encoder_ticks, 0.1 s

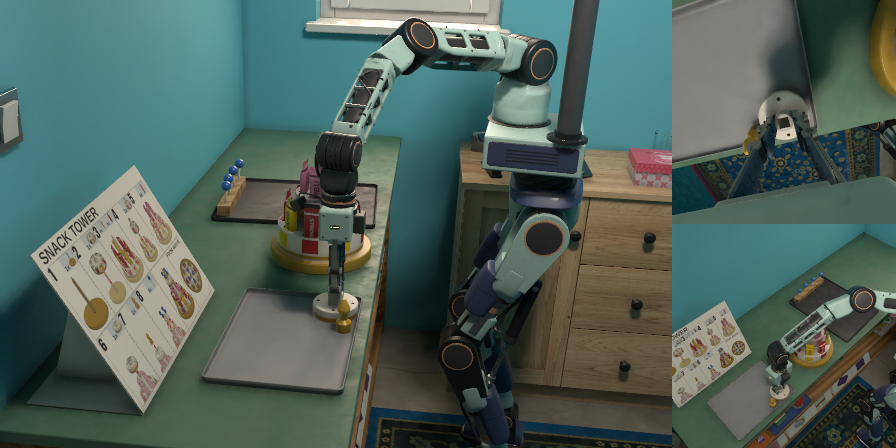R joints -46 76 41 54 -46 62 -105, 328 588 812, 0 1 -100, 13 -99 -1, 28. Torso joints 397. Base. Camera 4 1904 1518, 22 -90 -39, -97 -25 2
1530,2918,2519,2666,1525,2759,857,28,397,0,0,2048

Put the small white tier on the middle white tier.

1543,2902,2540,2684,1511,2772,866,18,398,0,0,2048
